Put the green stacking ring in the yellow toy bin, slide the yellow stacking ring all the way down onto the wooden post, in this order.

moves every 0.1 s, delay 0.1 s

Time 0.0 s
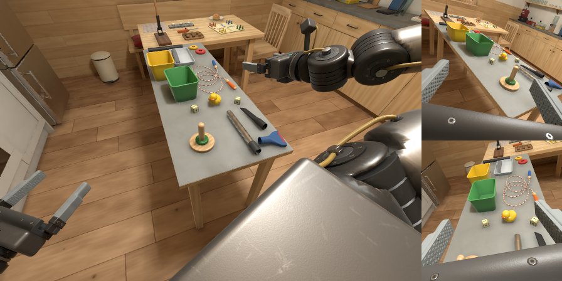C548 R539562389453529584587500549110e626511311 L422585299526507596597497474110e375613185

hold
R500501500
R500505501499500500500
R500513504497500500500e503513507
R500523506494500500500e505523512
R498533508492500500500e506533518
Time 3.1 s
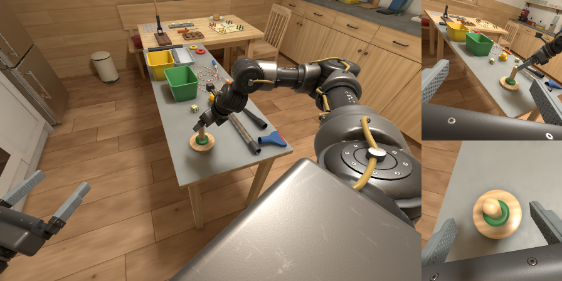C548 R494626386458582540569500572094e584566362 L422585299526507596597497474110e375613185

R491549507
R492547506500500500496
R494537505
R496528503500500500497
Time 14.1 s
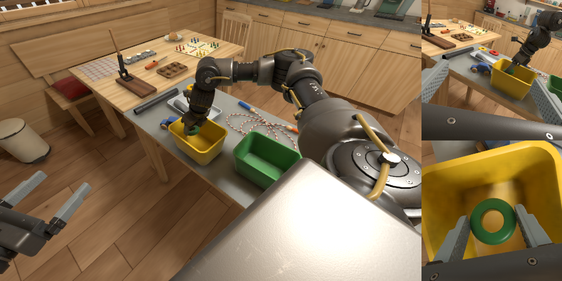C548 R480640388475594522567500575060e556562370 L422586299526507596597497474110e375613185

R501533500
R500527500
R500521500
R500517500
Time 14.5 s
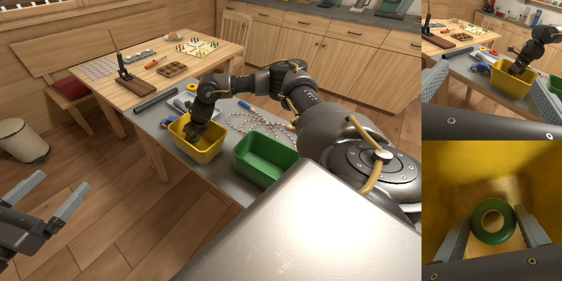C548 R480651388475594522567500574060e556568369 L422585299526507596597497474110e375613185

R500510500
hold
hold
hold
hold
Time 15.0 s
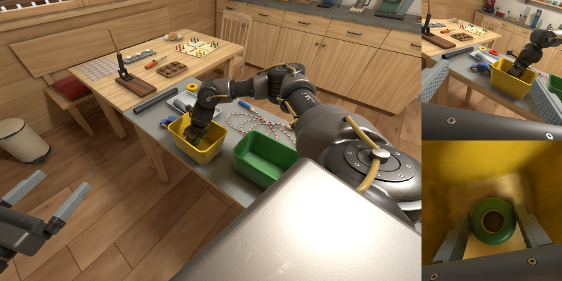C548 R480654388474594523567500574060e556570368 L422585299526507596597497474110e375613185

R500500500500500500516
hold
hold
hold
hold
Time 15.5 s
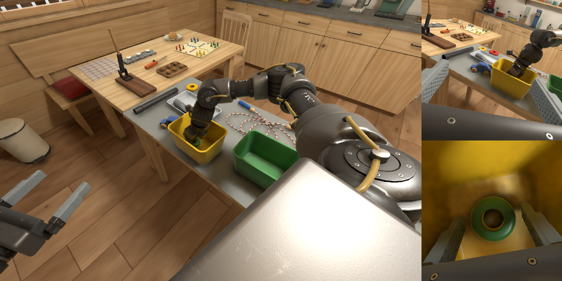C548 R480654388474594523567500574076e556570368 L422585299526507596597497474110e375613185

hold
R500499500
R500493500
R500484500
R501470500
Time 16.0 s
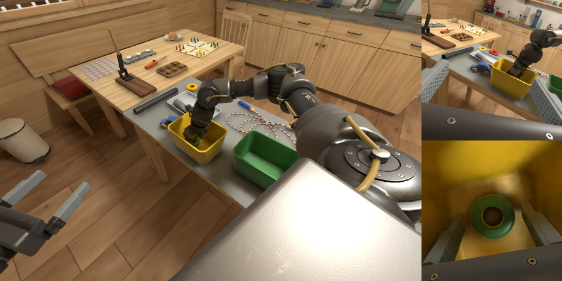C548 R480651388474594523567500574076e556568369 L422585299526507596597497474110e375613185

R500459500
R500449500
R499445500
R498446505501501500500e499463503
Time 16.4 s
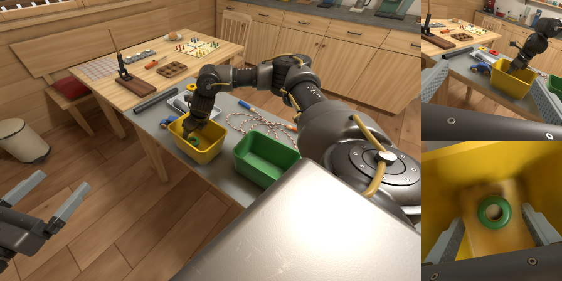C548 R480636388474594523567500575076e558559370 L422585299526507596597497474110e375613185

R494451511502502501511e496462501
R489462522505504505500e496473501
R484473530509507508517
R482483537511508510500
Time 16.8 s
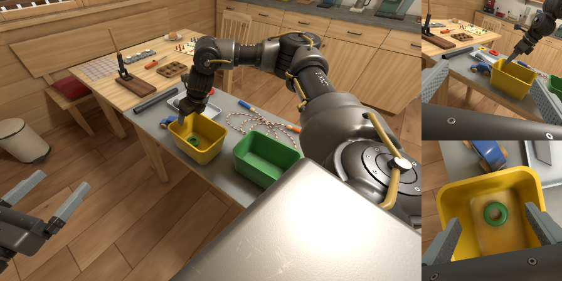C548 R477620394471592528569500572094e557549370 L422586299526507596597497474110e375613185

R482488536511508510503
R486491530508506508500
R490494521506504506500
R495497511
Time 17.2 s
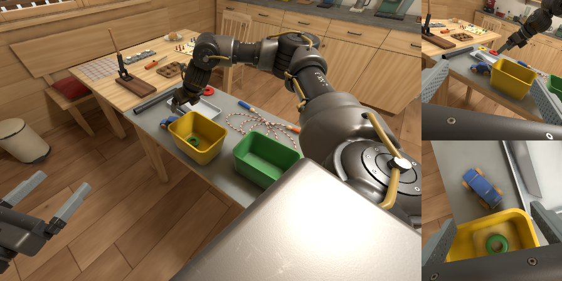C548 R471615406465584541576500565099e556551370 L422586299526507596597497474110e375613185

R498499504502501502500
hold
hold
hold
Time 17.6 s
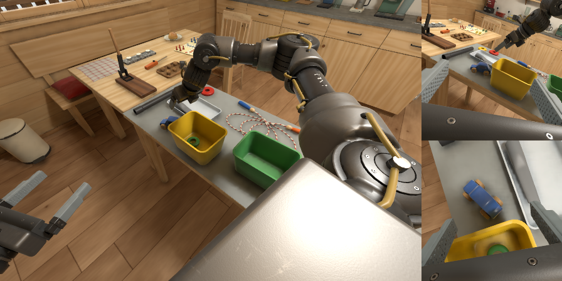C548 R470615408463582544577500564099e556551370 L422586299526507596597497474110e375613185

B502500499
B508500497
B518500493
B528500490
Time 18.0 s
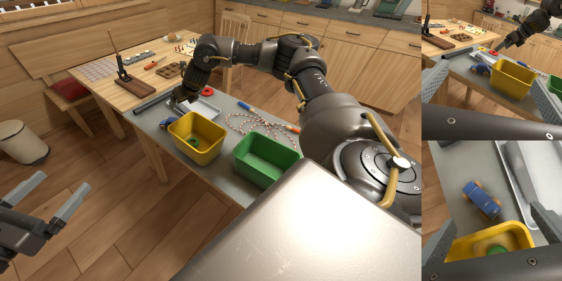C548 R470614408463582544577500564099e555551371 L422585299526507596597497474110e374613186

B537500488
B545500485
B553499480
B559499477
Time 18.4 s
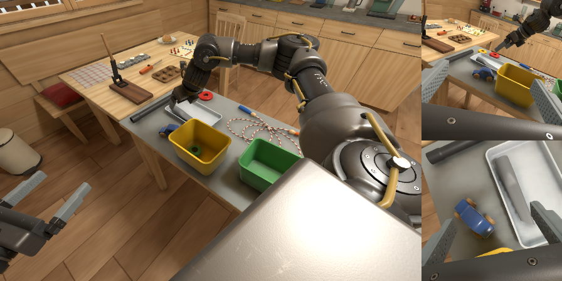C548 R470614408463582544577500564099e556551371 L422586299526507596597497474110e375613186

R501501502 B565499475
B569499474
L500500501 B572498470
B572498470
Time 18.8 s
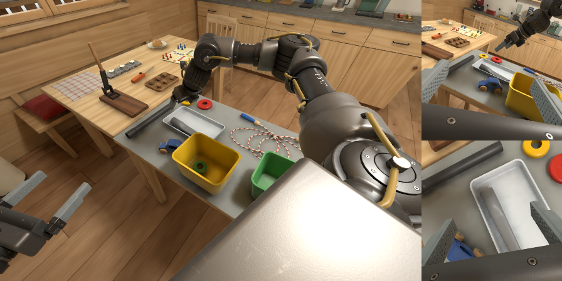C548 R470615408463582544577500564099e557551370 L422586299526507596597497474110e376613185

B572498471
B571498473
B569498473
B565499475
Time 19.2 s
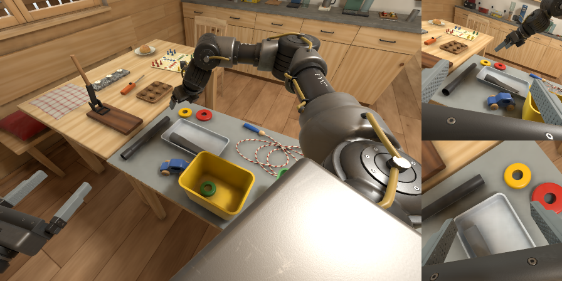C548 R470615408463582544577500564099e556551370 L422586299526507596597497474110e375613185

B558499478
B552499479
B545499481
R500499499 L501499498 B537499485
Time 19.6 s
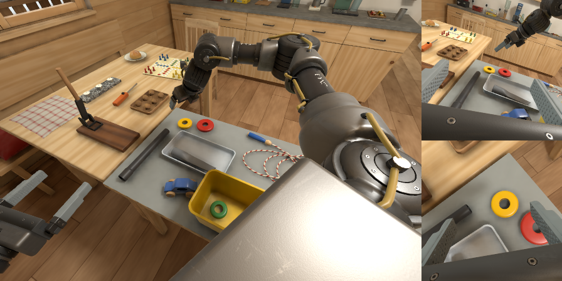C548 R470615408463582544577500564099e557551370 L422586299526507596597497474110e375613185

B527500489
B518500494
B508500497
hold
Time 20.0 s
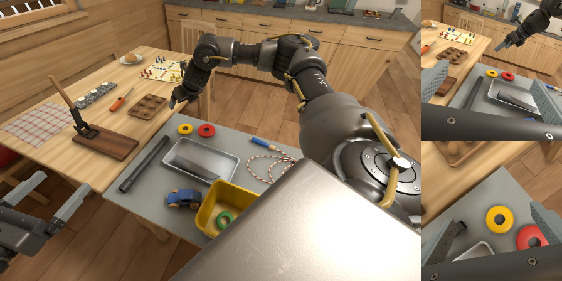C548 R470615408463582544577500564099e556551370 L422586299526507596597497474110e376613185

R502498498
hold
hold
hold
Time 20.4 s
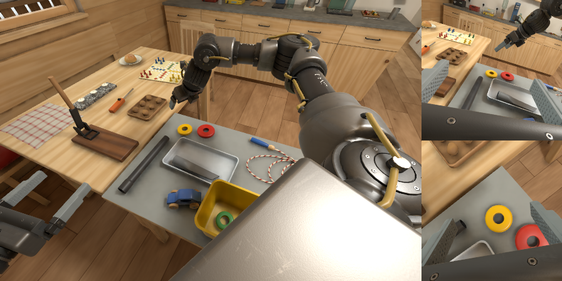C548 R470615408463582544577500564099e556551370 L422586299526507596597497474110e375613185

hold
hold
R500508500
R499518501500499500500
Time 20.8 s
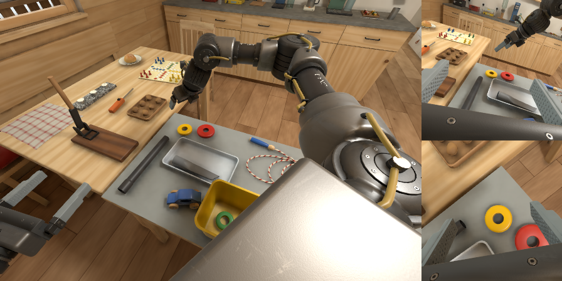C548 R470615408463582544577500564099e556552370 L422586299526507596597497474110e375613185

R498535502500498500500
R497546502500497500500
R497556502500496500500
R496558503500496500497
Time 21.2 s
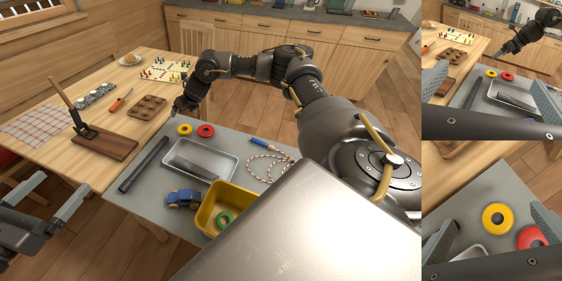C548 R469631409462582542574500567099e555560370 L422586299526507596597497474110e375613185

R496555503500497500500
R497549502501497500500
R498539502
R498530501500499501495
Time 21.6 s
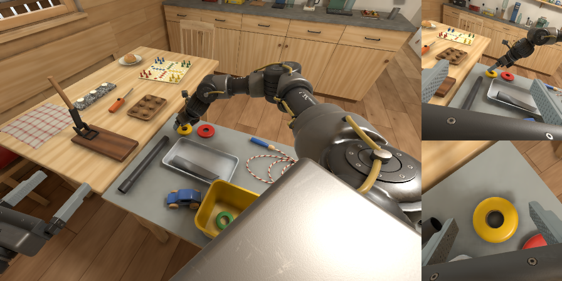C548 R468650410461582541572499570096e553571368 L422586299526507596597497474110e375613185

R498522502500500501500
R499518502
R499511501
R499505500
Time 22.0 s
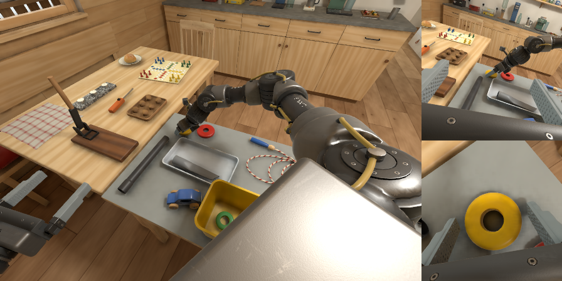C548 R467657411460582541572500570091e551575367 L422586299526507596597497474110e375613185

hold
R500500499500500500475
hold
hold
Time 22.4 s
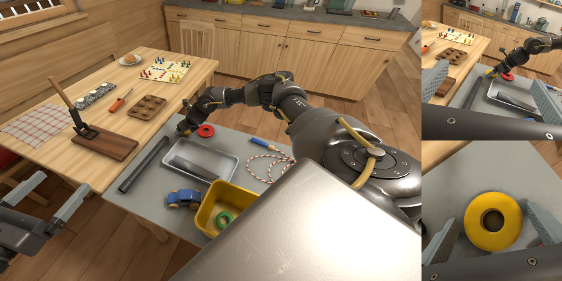C548 R467658411460582541572500570087e551575367 L422586299526507596597497474110e375613185

hold
hold
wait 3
R500491500e501491502
R500480500
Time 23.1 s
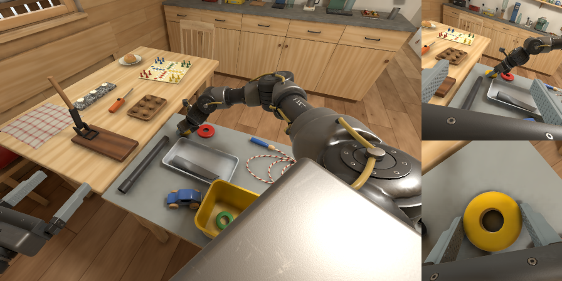C548 R467658411460582541572500570074e551575368 L422586299526507596597497474110e375613185

R500464499
R501452496
R502443492
R503441488
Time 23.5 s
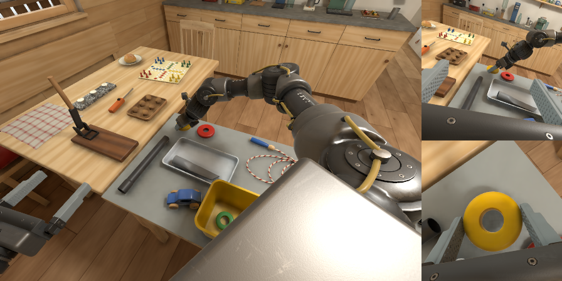C548 R467644410460582541572500570074e554566369 L422586299526507596597497474110e375613185

R503441485
R503445485
R502456488
R502470492
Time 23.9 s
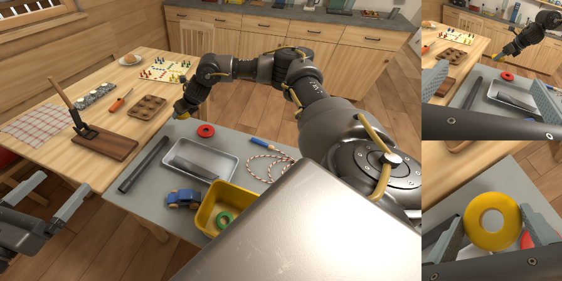C548 R469622404460582541572500570074e557556370 L422586299526507596597497474110e375613185

R501485496
R500494498
hold
hold
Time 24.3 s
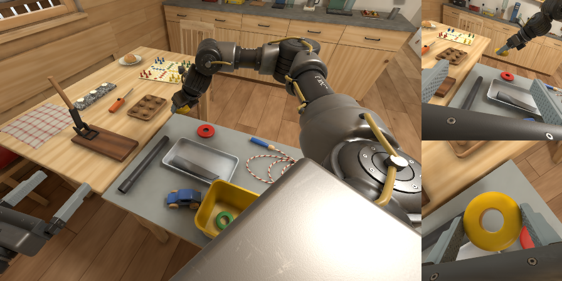C548 R469617403460582541572500570074e557553370 L422586299526507596597497474110e375613185

hold
B500500499
B500500494
B500500487
B500500480
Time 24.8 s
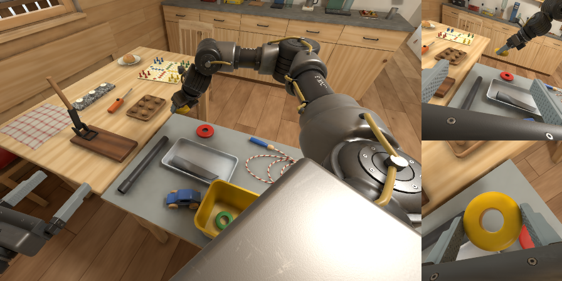C548 R469617403460582541572500570074e558553370 L422586299526507596597497474110e375613185

B500500474
R502500501 B500500467
L501500500 B500500460
L501500501 B500500454
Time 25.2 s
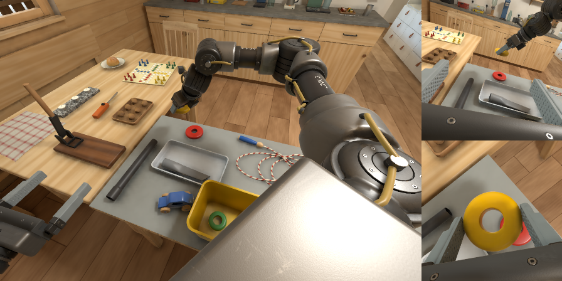C548 R469617403460582541572500570074e555553371 L422586299526507596597497474110e376613183

B500500449
R501500500 B500500443
B500500438
B500500434
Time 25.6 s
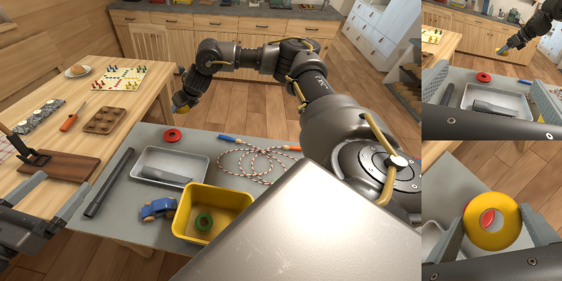C548 R469617403460582541572500570074e558553370 L422586299526507596597497474110e375613185

R501499499 B500500428
L501500500 B500500425
R501499500 B500500420
B500500419
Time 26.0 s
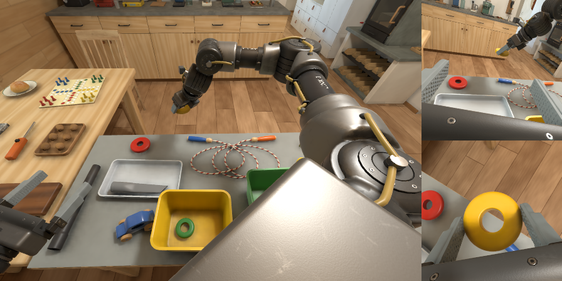C548 R470617403460582541572500570074e558553370 L422586299526507596597497474110e375613185

B500500415
B500500414
B500500412
B500500410
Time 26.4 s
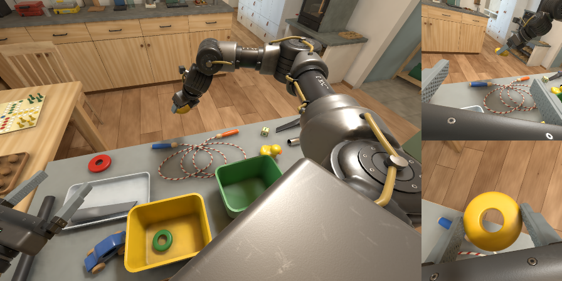C548 R470617403460582541572500570074e553553371 L422586299526507596597497474110e377613181

L501499500 B500500410
B500500411
B500500412
B500500412
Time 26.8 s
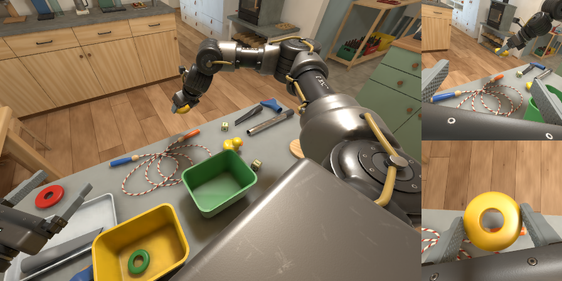C548 R470617403460582541572500570074e558553370 L422586299526507596597497474110e375613186

B500500413
B500500417
B500500420
L499500499 B500500423
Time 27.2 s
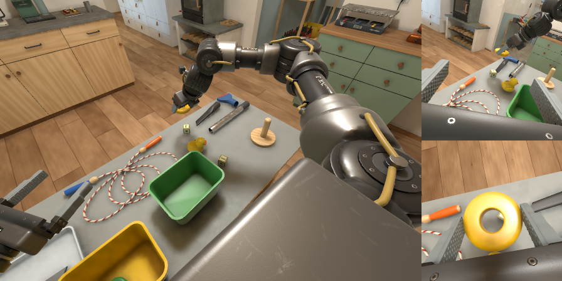C548 R470617403460582541572500570074e554553371 L422586299526507596597497474110e376613182

B500500426
B500500429
B500500434
B500500439
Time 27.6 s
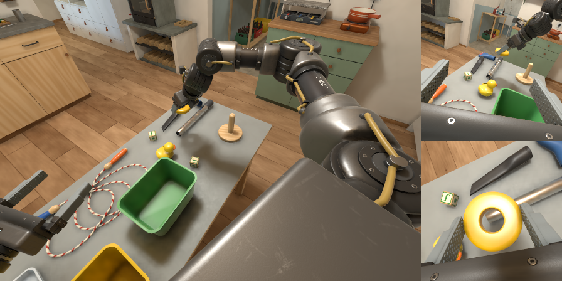C548 R470617403460582541572500570074e558553370 L422586299526507596597497474110e375613185

B500500445
R499500499 B500500452
B500500458
L499500499 B500500463
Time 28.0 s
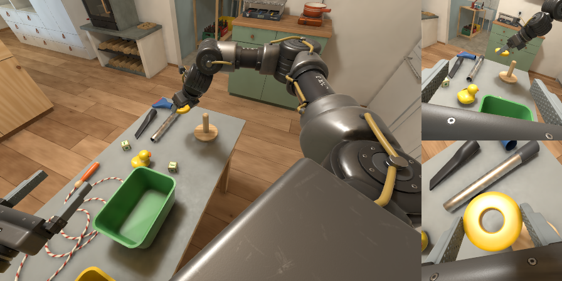C548 R469617403460582541572500570074e558554370 L422586299526507596597497474110e375613185

B500500469
R499499500 B500500476
L500500499 B500500482
R498499499 L499500498 B500500489
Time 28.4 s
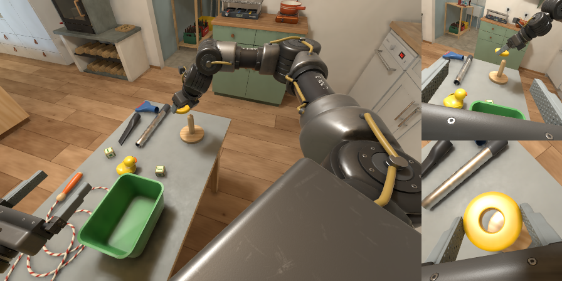C548 R469617403460582541572500570074e558553370 L422586299526507596597497474110e375613185

hold
hold
hold
hold
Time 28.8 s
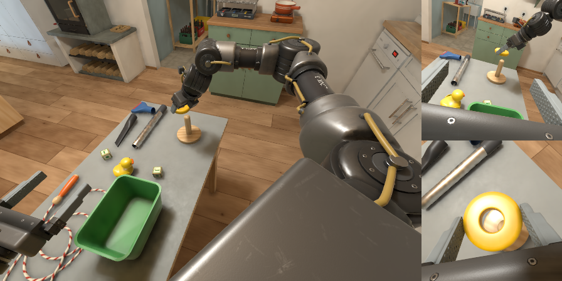C548 R469617403460582541572500570074e558553370 L422586299526507596597497474110e375613185

R504505500
R509511500
R512517500
R512519500
R508520500
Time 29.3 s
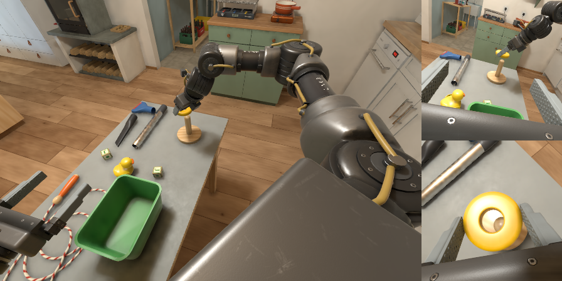C548 R472621403460582541572500570074e561556369 L422586299526507596597497474110e375613185

R504521500
R501521500
R500522500
R500525500
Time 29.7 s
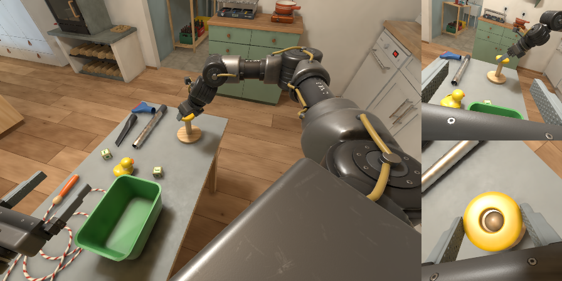C548 R474629403460582541572500570074e562561369 L422586299526507596597497474110e375613185

R501530500
R501534499
R500535500
R500534500
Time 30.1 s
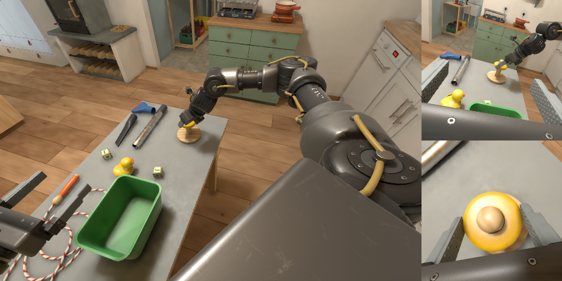C548 R474641403460582541572500570074e561567368 L422586299526507596597497474110e375613185

R501530500
R501522499
R500516499
R500509499
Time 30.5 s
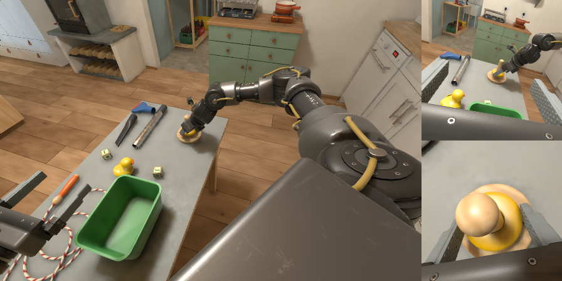C548 R474652403460582541572500570074e560573367 L422586299526507596597497474110e375613185

L500500500
R500500500
hold
hold
R500500500500500500519
